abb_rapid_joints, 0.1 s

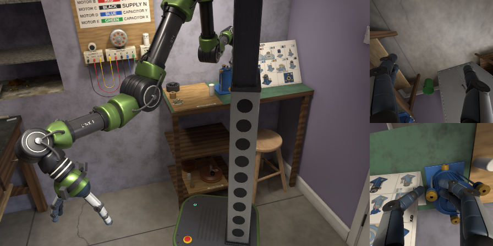R joints 102 3 97 -33 -76 -123, -70 -637 162, 0 -1 -100, 92 38 0, 28, tips 0 -22 145, 12 22 147, -12 23 147. L joints 60 33 62 -37 -112 -69, 298 724 208, 0 0 -100, -100 0 0, 126, tips 0 75 145, 12 -74 147, -12 -74 147. Torso joints 817. Base. Camera -110 1235 806, 19 -85 -49, -98 -19 -5
T_ROB_R: MoveAbsJ [102.4,2.6,96.6,-32.9,-75.9,-123.3], vmax, fine, tool0;
T_ROB_R: g_MoveTo 27.8;
T_ROB_R: Set_thumb [0.0,-22.2,145.0];
T_ROB_R: Set_index [11.5,22.3,147.0];
T_ROB_R: Set_middle [-11.5,23.2,146.6];
T_ROB_L: MoveAbsJ [60.2,32.7,61.6,-37.0,-112.2,-69.1], vmax, fine, tool0;
T_ROB_L: g_MoveTo 126.1;
T_ROB_L: Set_thumb [0.0,75.2,145.4];
T_ROB_L: Set_index [11.5,-74.1,146.5];
T_ROB_L: Set_middle [-11.5,-74.1,146.5];
Set_torso [817.2];
Set_base [0.0,0.0,0.0];

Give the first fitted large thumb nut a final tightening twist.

T_ROB_R: MoveAbsJ [103.0,5.6,93.1,-32.9,-75.1,-123.5], vmax, fine, tool0;
T_ROB_R: g_MoveTo 27.3;
T_ROB_R: Set_thumb [0.0,-22.8,145.5];
T_ROB_R: Set_index [11.5,22.3,147.1];
T_ROB_R: Set_middle [-11.5,22.6,146.6];
T_ROB_L: MoveAbsJ [60.2,32.7,61.8,-37.1,-112.3,-69.2], vmax, fine, tool0;
Set_base [-0.1,-0.1,0.0];
